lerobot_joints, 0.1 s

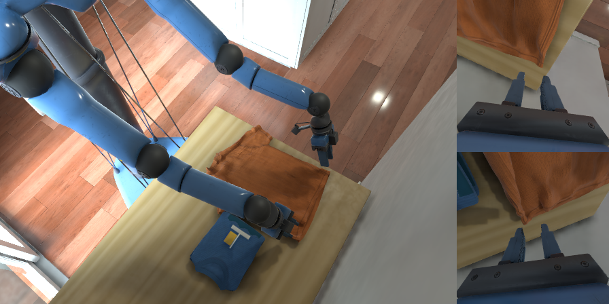R joints -5 40 49 13 -62 8, 757 -114 93, 45 24 -86, 4 96 28, 32. L joints 1 43 44 18 -62 -4, 766 168 93, 43 -26 -86, 3 96 -28, 32. Torso joints 696. Base. Camera 757 -416 1135, -26 38 -89, 87 49 -5
{"right_j1.pos": -4.9, "right_j2.pos": 40.3, "right_j3.pos": 49.0, "right_j4.pos": 12.9, "right_j5.pos": -61.6, "right_j6.pos": 7.9, "right_grip.pos": 34, "left_j1.pos": 1.1, "left_j2.pos": 43.2, "left_j3.pos": 43.7, "left_j4.pos": 18.1, "left_j5.pos": -61.7, "left_j6.pos": -4.2, "left_grip.pos": 34, "t1.pos": 696.1, "forward.pos": 0.0, "left.pos": 0.0, "turn_left.pos": 0.0}

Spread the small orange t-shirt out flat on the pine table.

{"right_j1.pos": -4.9, "right_j2.pos": 40.8, "right_j3.pos": 46.5, "right_j4.pos": 13.1, "right_j5.pos": -59.7, "right_j6.pos": 7.4, "right_grip.pos": 34, "left_j1.pos": 1.1, "left_j2.pos": 43.9, "left_j3.pos": 40.7, "left_j4.pos": 18.5, "left_j5.pos": -59.6, "left_j6.pos": -5.0, "left_grip.pos": 34, "t1.pos": 711.2, "forward.pos": 0.1, "left.pos": 0.0, "turn_left.pos": 0.0}
